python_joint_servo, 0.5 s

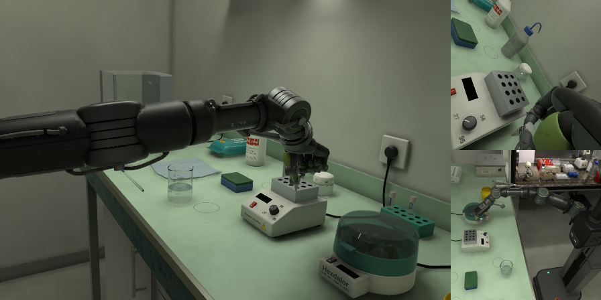R joints 103 33 73 36 -58 -54 -33, 701 -228 143, 12 -2 -99, 87 47 10, 2, tips 18 37 97, 22 59 96, 7 50 64, -12 47 58, -26 45 54. Torso joints 778. Camera 148 -805 414, 51 82 -26, 86 -52 5
arm.servo_j([1.803, 0.578, 1.281, 0.627, -1.013, -0.947, -0.585])
arm.gripper.move(0.002)
arm.move_thumb(0.018, 0.037, 0.097)
arm.move_index(0.022, 0.059, 0.096)
arm.move_middle(0.007, 0.050, 0.064)
arm.move_ring(-0.012, 0.047, 0.058)
arm.move_little(-0.026, 0.045, 0.054)
torso.move(0.778)

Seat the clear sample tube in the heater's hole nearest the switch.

arm.servo_j([1.877, 0.288, 1.044, 0.569, -1.177, -0.822, 0.075])
arm.gripper.move(0.000)
arm.move_thumb(0.019, 0.039, 0.096)
arm.move_index(0.022, 0.057, 0.095)
arm.move_ring(-0.012, 0.047, 0.057)
